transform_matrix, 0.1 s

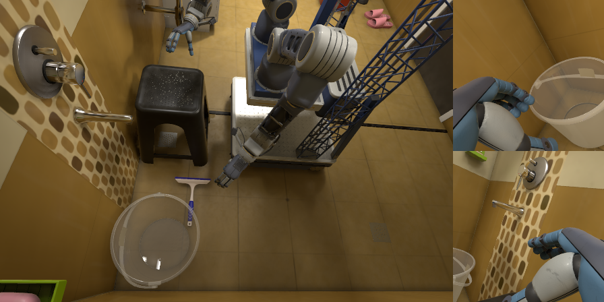R 583 74 657, -2 73 -68, 72 48 50, 81, tips 13 -10 103, 18 89 104, 3 90 105, -11 90 102. L 400 543 526, 37 2 -93, -43 -88 -19, 50, tips 13 -8 105, 18 -71 106, 3 -71 105, -10 -71 102. Camera 477 851 1329, -10 -45 -89, -99 -1 12
right matrix: -0.696 0.718 -0.019 0.583 0.481 0.485 0.730 0.074 0.534 0.499 -0.683 0.657; gripper: 0.081; thumb: 0.013 -0.010 0.103; index: 0.018 0.089 0.104; middle: 0.003 0.090 0.105; ring: -0.011 0.090 0.102
left matrix: 0.822 -0.435 0.367 0.400 -0.473 -0.881 0.016 0.543 0.317 -0.187 -0.930 0.526; gripper: 0.050; thumb: 0.013 -0.008 0.105; index: 0.018 -0.071 0.106; middle: 0.003 -0.071 0.105; ring: -0.010 -0.071 0.102

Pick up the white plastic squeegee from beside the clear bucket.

right matrix: -0.694 0.720 -0.019 0.583 0.481 0.483 0.732 0.073 0.536 0.499 -0.681 0.657
left matrix: 0.766 -0.555 0.325 0.408 -0.598 -0.801 0.041 0.545 0.237 -0.226 -0.945 0.499; middle: 0.003 -0.072 0.105
